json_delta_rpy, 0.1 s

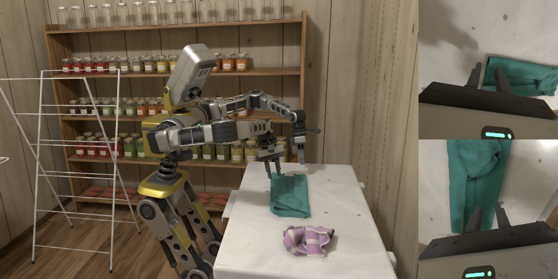R 457 -8 933, 20 -4 -98, -82 -55 -15, 30. L 547 198 923, 16 -18 -97, 13 -97 20, 30. Base. Camera 724 -1401 1535, -35 89 -30, 93 36 -4

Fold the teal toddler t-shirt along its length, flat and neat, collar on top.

{"right": {"position": {"x": -2.7, "y": 7.5, "z": 1.1}, "rotation": {"roll": -0.5, "pitch": 0.0, "yaw": 3.4}}, "left": {"position": {"x": 0.0, "y": -0.4, "z": -0.6}, "rotation": {"roll": -0.1, "pitch": 0.3, "yaw": 0.0}}}
